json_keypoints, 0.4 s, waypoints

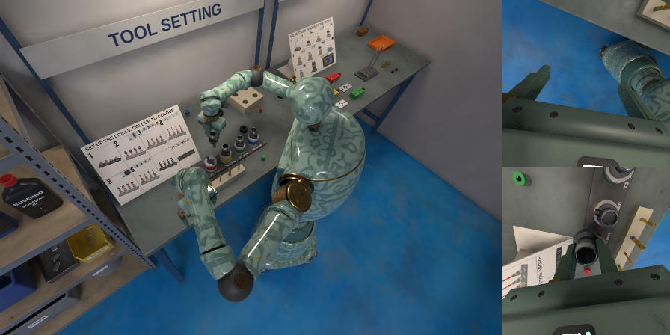R 479 -30 180, 0 -1 -100, -99 11 0, 32. L 353 354 242, -1 0 -100, -42 -91 0, 110. Base. Camera 120 653 1069, 13 -54 -83, -94 -33 7
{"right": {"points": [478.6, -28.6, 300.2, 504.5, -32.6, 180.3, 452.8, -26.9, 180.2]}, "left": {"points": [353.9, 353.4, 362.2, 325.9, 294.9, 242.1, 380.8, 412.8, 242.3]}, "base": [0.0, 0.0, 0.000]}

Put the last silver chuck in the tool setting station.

{"right": {"points": [473.7, 34.9, 276.0, 484.2, 32.9, 156.0, 464.1, 35.4, 156.0]}, "left": {"points": [353.4, 353.3, 362.3, 325.4, 294.7, 242.3, 380.3, 412.5, 242.3]}}
